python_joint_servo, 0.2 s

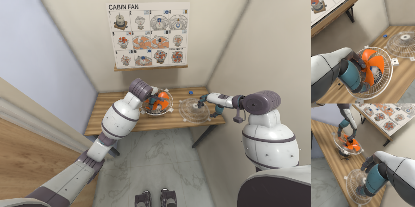R joints 5 30 22 137 53 -88 -17, 469 -342 226, 14 0 -99, 86 50 12, 60, tips 21 18 153, 34 98 154, 9 99 155. L joints 38 14 -37 121 13 -96 26, 586 -30 185, 0 0 -100, -95 33 0, 54, tips 21 -18 153, 34 -93 155, 9 -92 153. Torso joints 539. Base. Head -5 51. Camera 140 -7 732, 62 -6 -78, -9 -100 0
right.servo_j([0.091, 0.518, 0.377, 2.388, 0.917, -1.542, -0.289])
right.gripper.move(0.060)
right.move_thumb(0.021, 0.018, 0.153)
right.move_index(0.034, 0.098, 0.154)
right.move_middle(0.009, 0.099, 0.155)
left.servo_j([0.660, 0.248, -0.646, 2.106, 0.229, -1.670, 0.458])
left.gripper.move(0.054)
left.move_thumb(0.021, -0.018, 0.153)
left.move_index(0.034, -0.093, 0.155)
left.move_middle(0.009, -0.092, 0.153)
torso.move(0.539)
base.move(0.000, 0.000, 0.000)
head.move(-0.090, 0.894)

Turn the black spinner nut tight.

right.servo_j([0.094, 0.519, 0.375, 2.385, 0.917, -1.542, -0.289])
right.move_thumb(0.021, 0.017, 0.154)
left.servo_j([0.665, 0.248, -0.630, 2.088, 0.206, -1.687, 0.482])
left.gripper.move(0.058)
left.move_thumb(0.021, -0.019, 0.153)
left.move_index(0.033, -0.097, 0.155)
left.move_middle(0.008, -0.097, 0.154)
base.move(0.000, 0.000, -0.001)
head.move(-0.089, 0.894)
